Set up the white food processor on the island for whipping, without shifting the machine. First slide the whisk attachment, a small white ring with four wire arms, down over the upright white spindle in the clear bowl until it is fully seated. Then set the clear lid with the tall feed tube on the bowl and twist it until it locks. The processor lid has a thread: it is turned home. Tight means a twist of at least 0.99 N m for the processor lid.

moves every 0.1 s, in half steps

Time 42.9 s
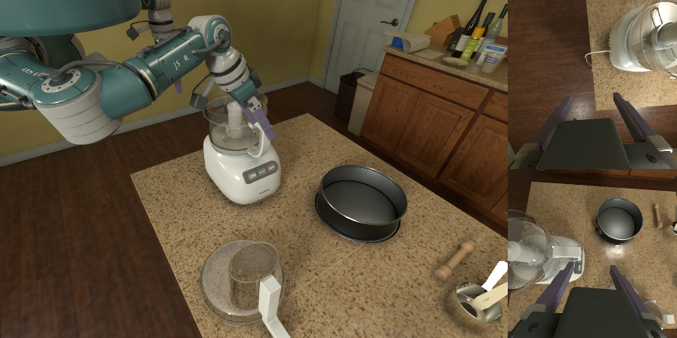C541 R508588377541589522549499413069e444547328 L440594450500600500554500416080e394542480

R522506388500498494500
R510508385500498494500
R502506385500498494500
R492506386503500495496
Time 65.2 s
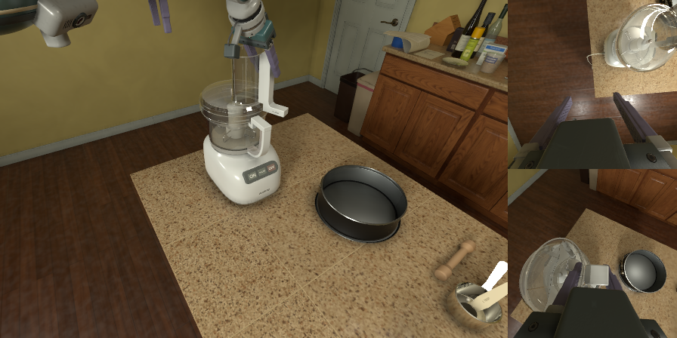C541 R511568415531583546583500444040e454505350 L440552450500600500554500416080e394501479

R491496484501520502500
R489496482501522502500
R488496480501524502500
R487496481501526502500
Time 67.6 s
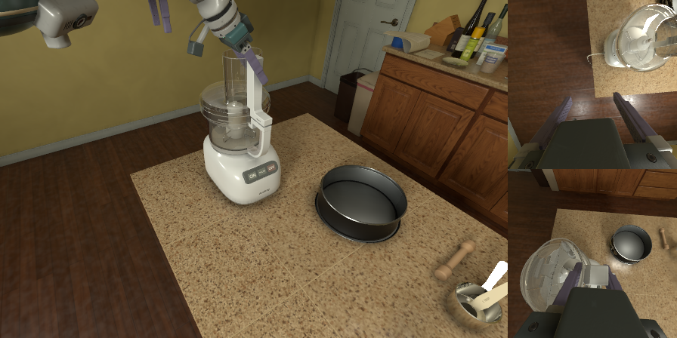C541 R505568407546584530553501415040e452504342 L440552450500600500554500416080e394501479

hold
hold
R500500500
R498498501
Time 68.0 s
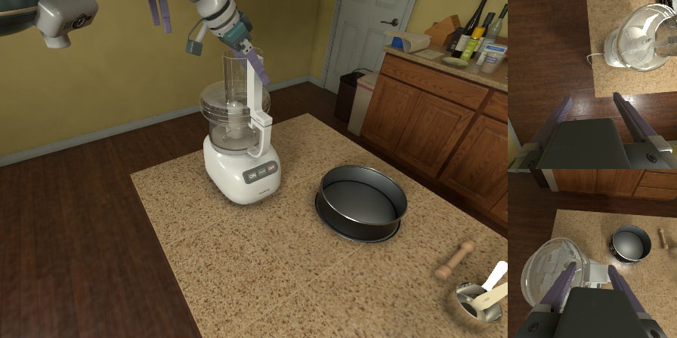C541 R505567407546584529552501415061e452503342 L440552450500600500554500416080e394501479

R490486494
R482466486
R470444479
R466430474
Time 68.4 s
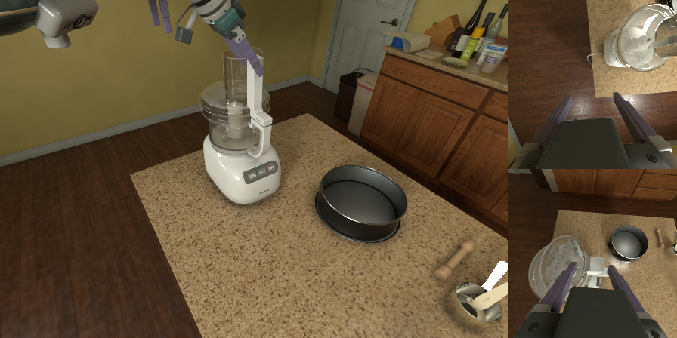C541 R501559404547583530552501415061e449502337 L440552450500600500554500416080e394501479

R485434459
R513448443
R545470430
R565486427
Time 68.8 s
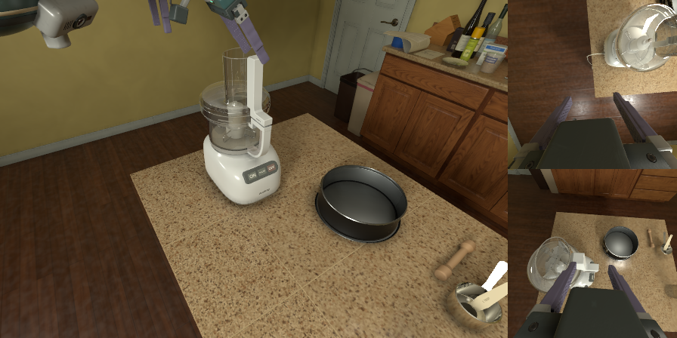C541 R505550392546584530553501415061e445502330 L440552449500600500554500416080e394501479

R570494429
R564496437e498494499
R550498453
R535496468
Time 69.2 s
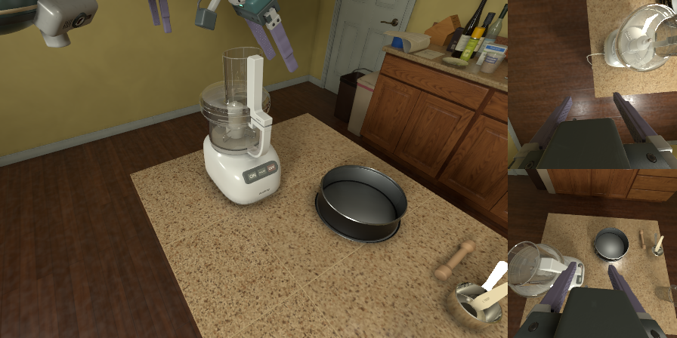C541 R516550381546584530553501415061e444501329 L440552449500600500554500416080e394501479

R516500483
hold
R502500499
hold
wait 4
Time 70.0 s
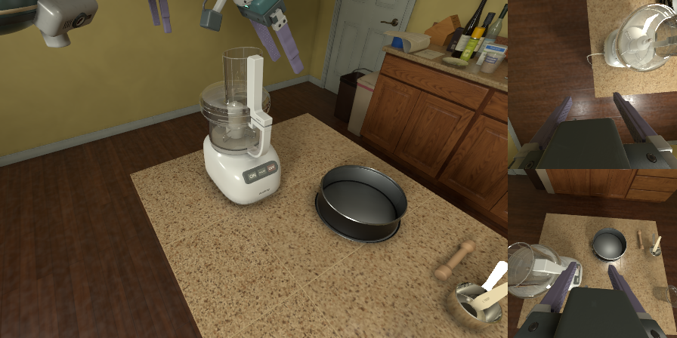C541 R518550379546584529552501415061e445501330 L440552450500600500554500416080e394501479

hold
hold
hold
hold
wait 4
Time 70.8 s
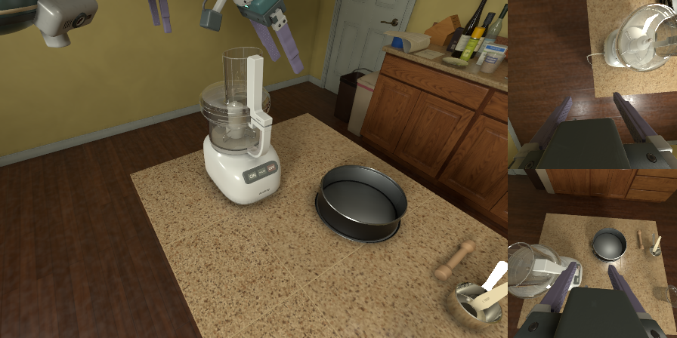C541 R518550379546584529552501415061e445501330 L440552450500600500554500416080e394501479

done
